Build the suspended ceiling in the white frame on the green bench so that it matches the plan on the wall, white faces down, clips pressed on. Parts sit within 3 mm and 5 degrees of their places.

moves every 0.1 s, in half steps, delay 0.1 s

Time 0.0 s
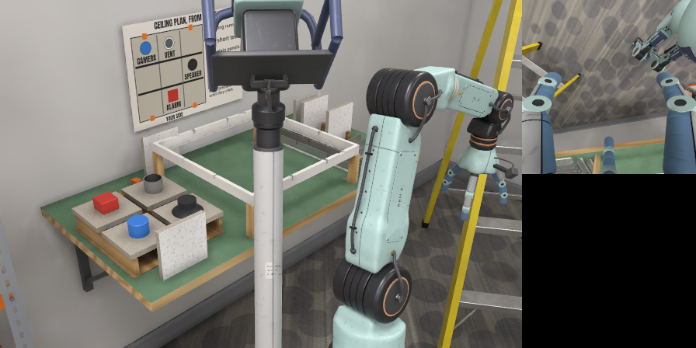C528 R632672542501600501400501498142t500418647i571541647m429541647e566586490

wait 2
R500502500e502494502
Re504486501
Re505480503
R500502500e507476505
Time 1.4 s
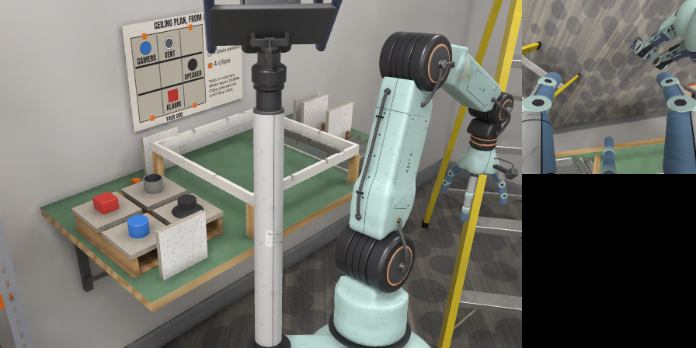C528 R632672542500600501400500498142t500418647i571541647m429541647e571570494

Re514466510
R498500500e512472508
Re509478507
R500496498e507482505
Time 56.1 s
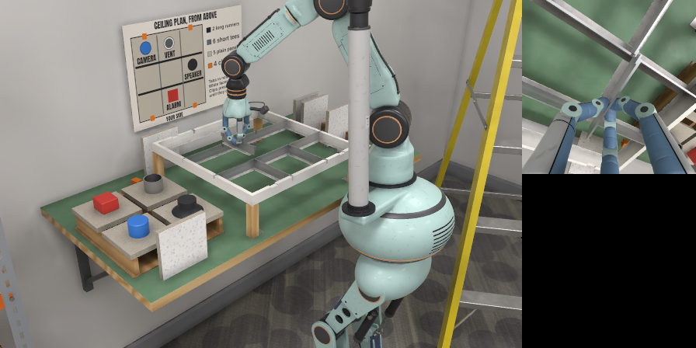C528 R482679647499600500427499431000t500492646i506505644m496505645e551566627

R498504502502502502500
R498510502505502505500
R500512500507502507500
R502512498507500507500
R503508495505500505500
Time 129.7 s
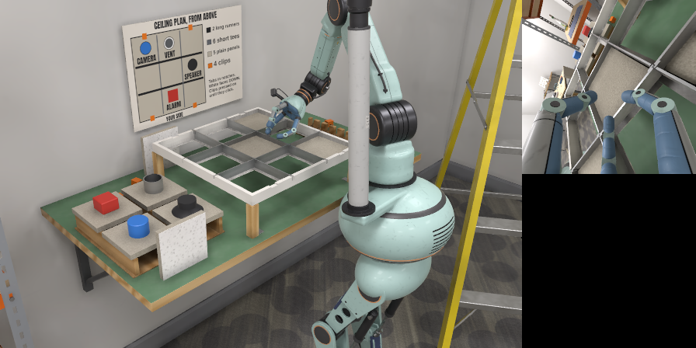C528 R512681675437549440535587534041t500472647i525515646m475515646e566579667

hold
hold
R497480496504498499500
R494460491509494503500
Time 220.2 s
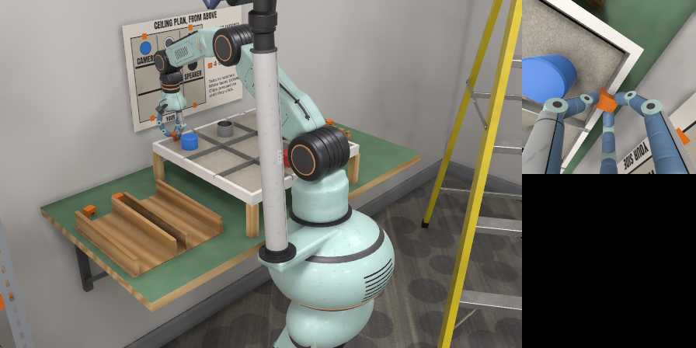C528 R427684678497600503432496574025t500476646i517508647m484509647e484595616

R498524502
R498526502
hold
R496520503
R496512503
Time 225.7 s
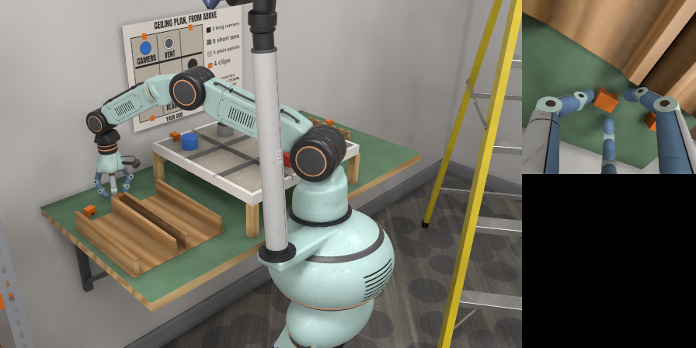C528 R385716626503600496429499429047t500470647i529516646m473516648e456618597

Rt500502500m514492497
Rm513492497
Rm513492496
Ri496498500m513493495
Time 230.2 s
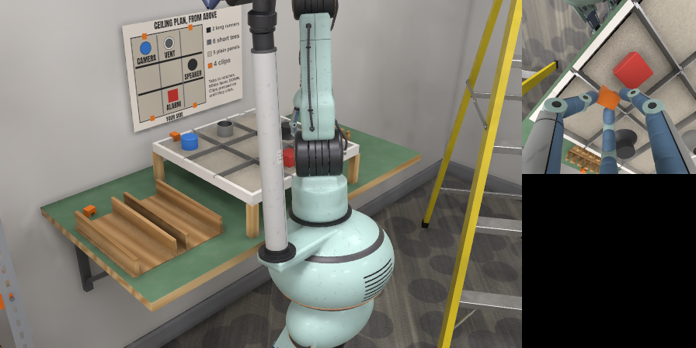C528 R542671643494600498418496557028t500473647i525512652m490506646e533556577

R601514507500526498500
R583524508500522498500
R562532505500516498500
R533536504500508498500
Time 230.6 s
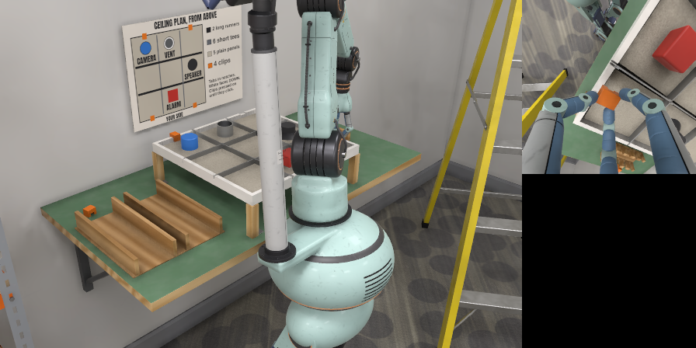C528 R562675644493600498430496571028t500473647i525512652m490506646e538558585

R513534502
R502520500
R500506500
hold
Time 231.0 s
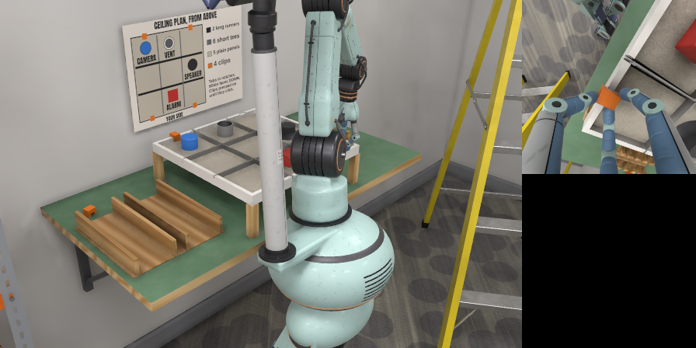C528 R565681645494600499431497573028t500473647i525512652m490506646e540559589

hold
hold
R510502510490498512500
R520504521484496523500
R518508519489498518500
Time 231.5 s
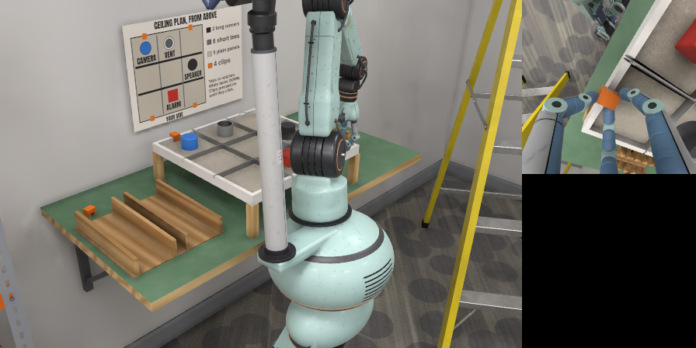C528 R566681646488599494431496572028t500473647i525512652m490506646e544562595

R505510507
R497512496
R497512496
R500512500
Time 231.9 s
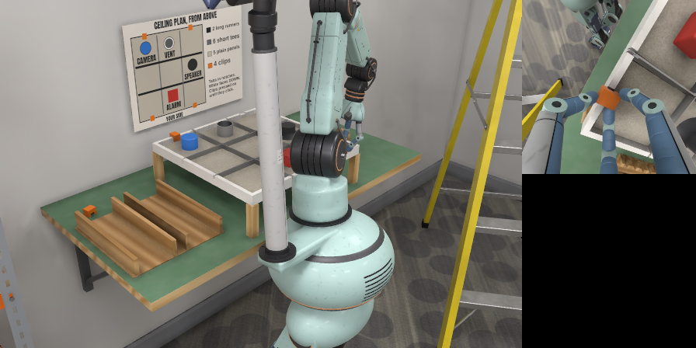C528 R567683648483598491430495572028t500473647i525512652m490506646e546563598

R500510502
hold
R500502500
hold
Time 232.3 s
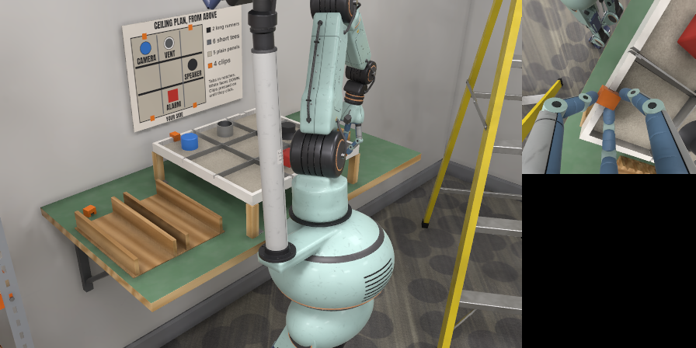C528 R567685648483598491430495572028t500473647i525512652m490506646e546564599

hold
Rt500504499i482492493m503498499
Rt500512495i471486485m513492492
Rt500521491i462480476m523487483
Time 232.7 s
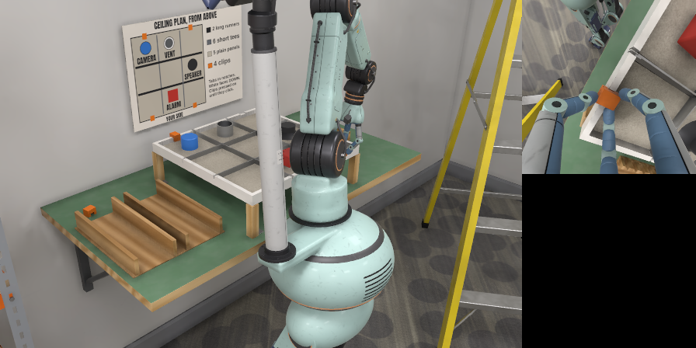C528 R567685648483598491430495572027t500474647i523511651m489505646e546564599

Rt500524488i460479473m528486478
Rt500526487i458478471m531484475
Rt500527486i456478469m533483473
Rt500528485i454477465m534482470
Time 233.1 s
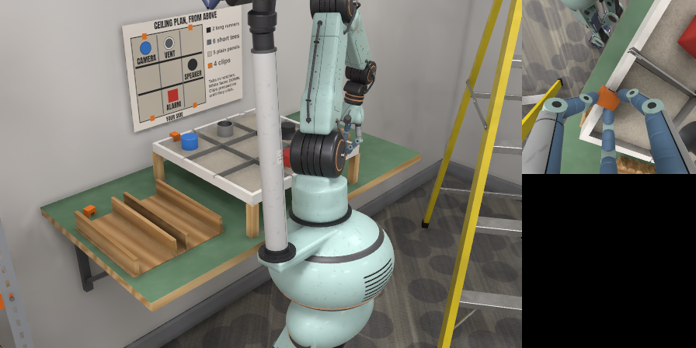C528 R567685648483598491430495572025t500475646i522510650m489505646e546564599

R500502502t500529485m535482469
R500504502i453477464m535481468
R500508502t500529484i453477463
R500514502
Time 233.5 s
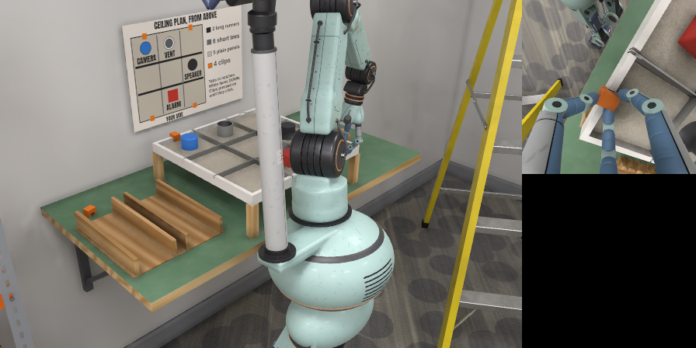C528 R567685648483598491430495572024t500476645i523510650m489505646e546564599

R500520502
R500524502t500530484i451475460
R500524502
hold
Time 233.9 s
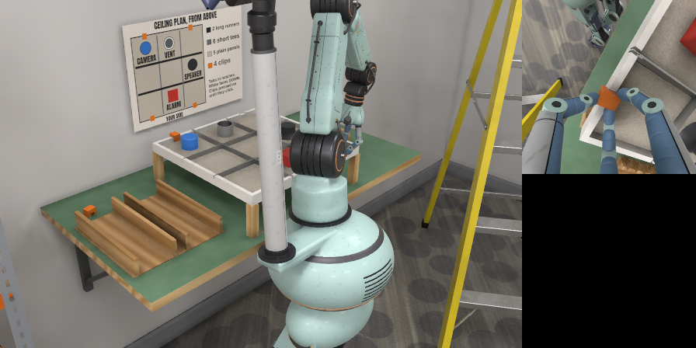C528 R567686648483598491431495572024t500476645i524509650m491506645e547564600

R500514502
R500506500
R500500502
R500496502t500530483i450476459m535480467
R500492502
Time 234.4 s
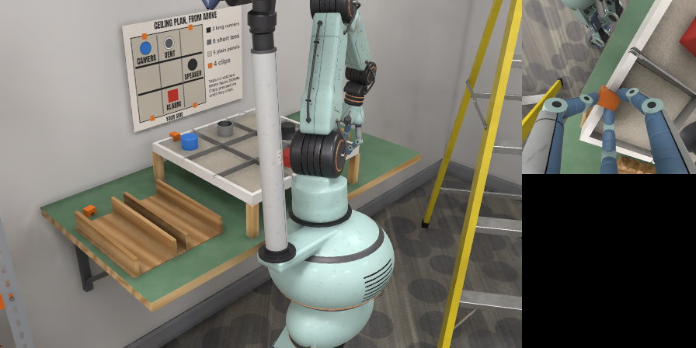C528 R567685647483598491431495572023t500476645i523507650m490506645e546564599

R498492502i450479460
hold
R500496502
hold
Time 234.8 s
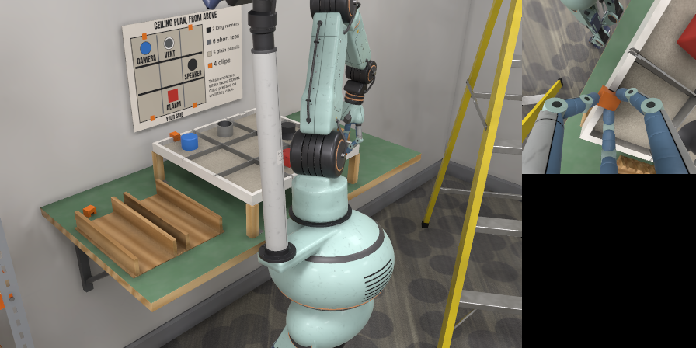C528 R567684647483598491431495572023t500477645i523507650m490505646e546563599

hold
R498492500
R498484500t500529484m536480466
R500480500
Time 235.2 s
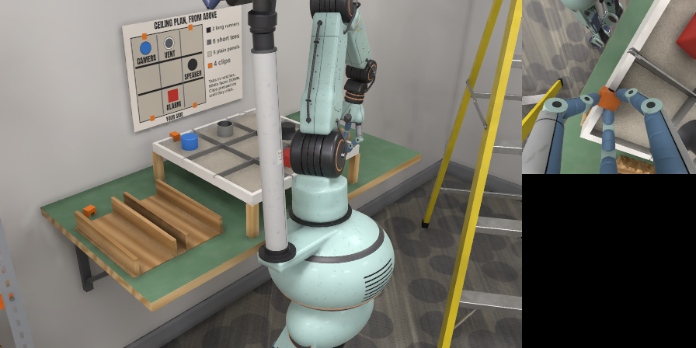C528 R567683648483598491431495572023t500477645i522508650m489505646e545563597

R500480500
R500486500
R500494500
Rm537481465
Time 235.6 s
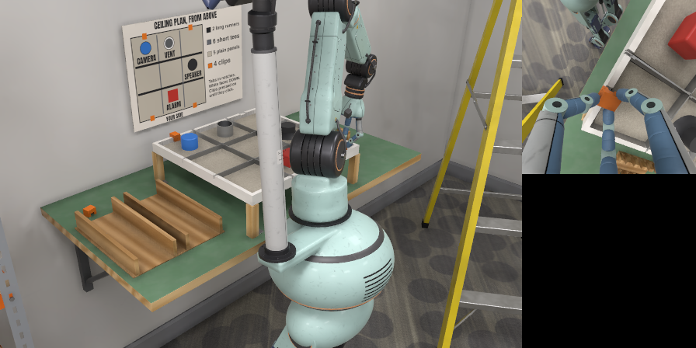C528 R567680648483598491430495572023t500477645i522508650m489505646e545562596

R500498500
hold
hold
hold
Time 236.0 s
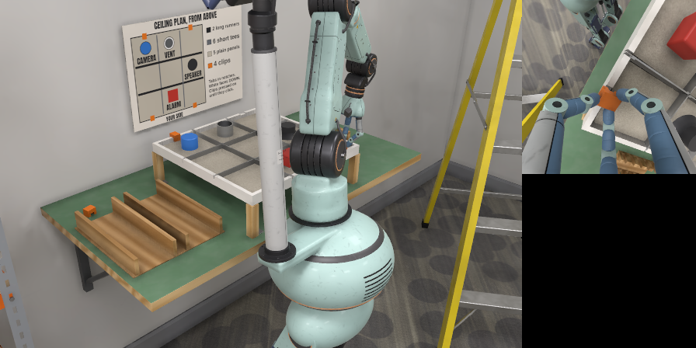C528 R567679648483598491430495572023t500477645i523508650m490505646e545562595

R514496520501492504500
R529490540503484508500t500528485i451478461
R543490559506476511500
R554490574507468515500
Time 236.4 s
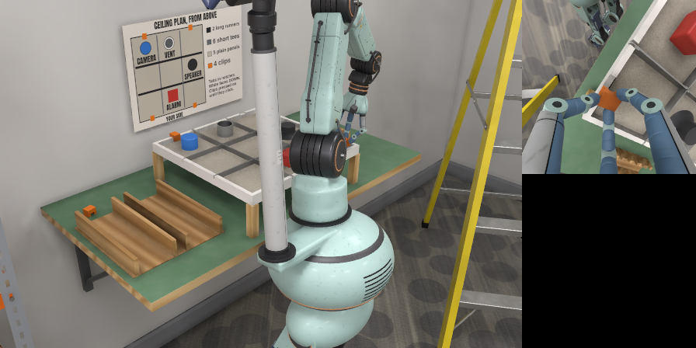C528 R571678653480598491425491566023t500477645i523508650m490505646e547563599

R554498578509466517500
R550510577511468516500
R542528564511468516500
R532550555513470516500t500527486i451479462m536481466
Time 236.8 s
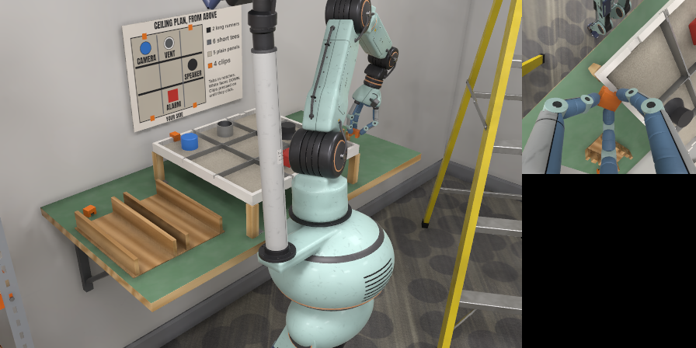C528 R582679671469595490412476541023t500477645i523508650m490505646e561576615

R523574551515470516500
R516592544515468516500
R510600537513470516500
R507600529513474514500
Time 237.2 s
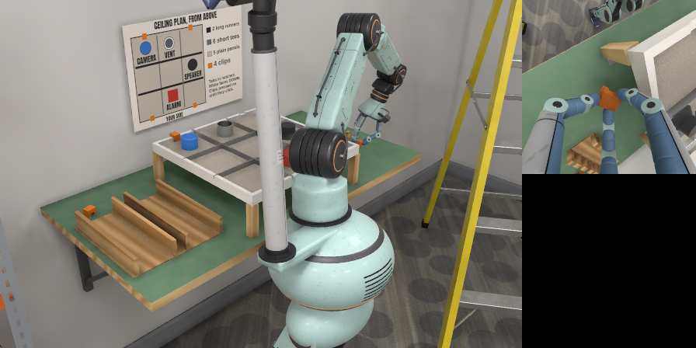C528 R586697681460591490409462517023t500477645i522508650m489505646e570593628

R504588522512482510500
R502574512509488507500t499526486i452479463m536482466
R501554504
R500542502
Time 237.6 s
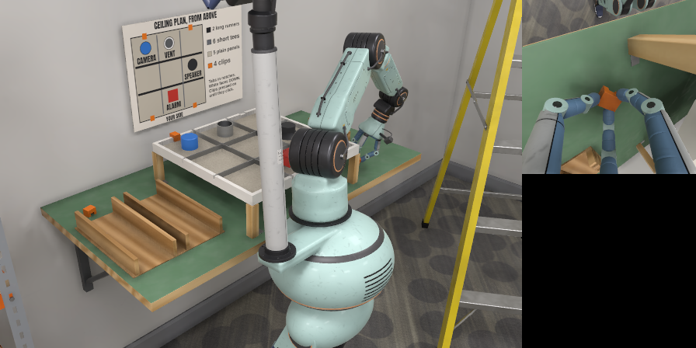C528 R587712685456589491410456505023t500477645i522508650m490505646e575603633

R498524500
R498512500
R500508500t499525487i451478462m537482465
hold
